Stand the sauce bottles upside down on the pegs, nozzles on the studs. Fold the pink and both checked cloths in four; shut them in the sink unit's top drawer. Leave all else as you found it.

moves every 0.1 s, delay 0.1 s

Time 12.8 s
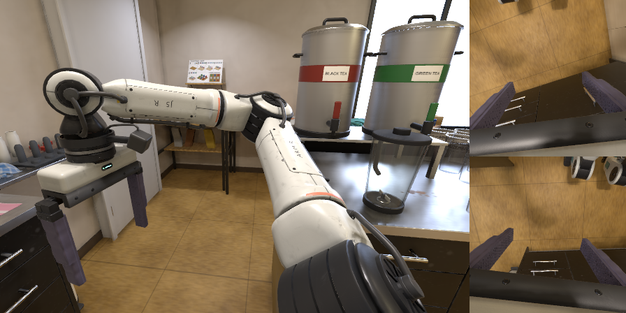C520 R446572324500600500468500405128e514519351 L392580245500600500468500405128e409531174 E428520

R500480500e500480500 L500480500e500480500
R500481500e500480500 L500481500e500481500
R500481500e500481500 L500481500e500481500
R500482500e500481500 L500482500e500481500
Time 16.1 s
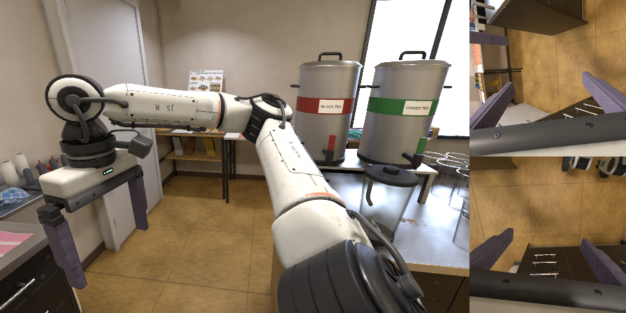C520 R446574324500600500468500405128e514520352 L410573278532556577508579439128e408552154 E428520

L488459510525483478500e507521475
L478459502524481478500e508520476
L470461494523480477500e510519474
L462466486522478477500e511519476
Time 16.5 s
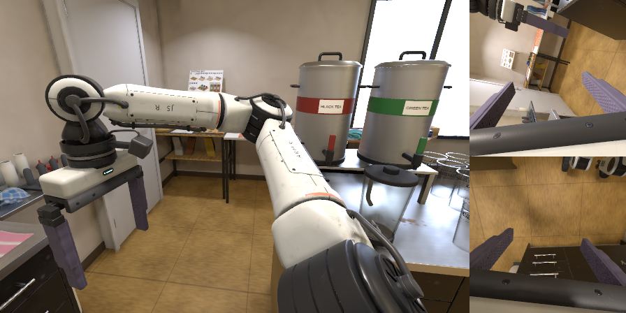C520 R446574324500600500468500405128e514520352 L403555281518514597548585479128e412560143 E428520

L456473478520477477500e513518475
L452482470518476477500
L449491463515475477500
L449500458514476477500
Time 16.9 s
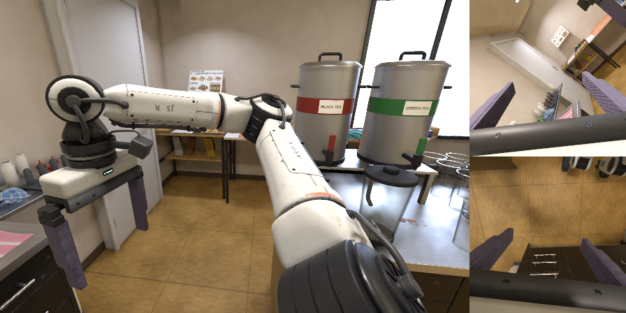C520 R446575324500600500468500405128e514520352 L381545268477484596576559528128e418567132 E428520

L452509454512476478500e515512480
L456517451509476479500e515509480
L462523450507476480500
L468528449506478482500
